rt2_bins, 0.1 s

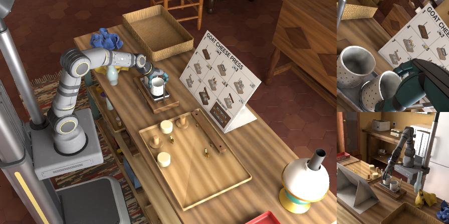R 505 177 909, 0 1 -100, 99 15 0, 59, tips 12 3 105, 18 74 106, 3 75 105. Camera 149 -1021 2084, 22 63 -74, 95 -32 1

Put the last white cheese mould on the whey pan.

0 128 128 126 126 132 128 115 128 128 128 128 128 128 128 128 128
